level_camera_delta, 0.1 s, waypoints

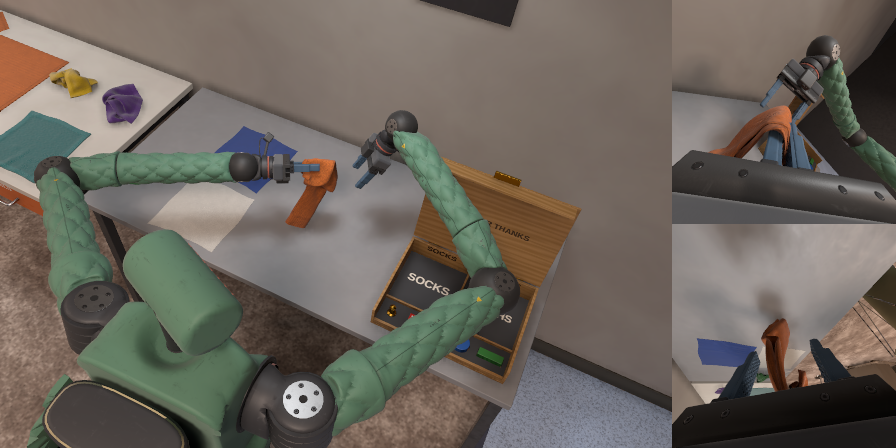R 112 1195 1157, -50 87 -4, 7 0 -100, 70. L -14 1165 1154, 100 2 7, 7 -48 -88, 6. Base. Camera 2258, 3 78 63, 100 -4 0

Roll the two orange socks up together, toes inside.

R501500500500500499500 L500495499440500496499 B500501500
